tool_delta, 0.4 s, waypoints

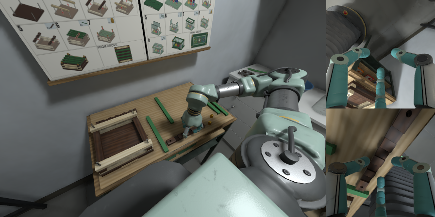R 135 528 348, 0 100 0, 47 0 -88, 50, tips 0 -33 147, 28 17 147, -29 17 146. L -487 419 -80, 0 100 0, -95 0 -30, 49, tips 0 33 147, 28 -17 146, -28 -16 147. Base. Head -34 46. Camera 716, 0 72 70, 100 0 0

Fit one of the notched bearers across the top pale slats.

R499501531501500501501t500500500i500500500m500500500 L500500500500500500499t500501500i500500501m500500500 B500500500 E500500
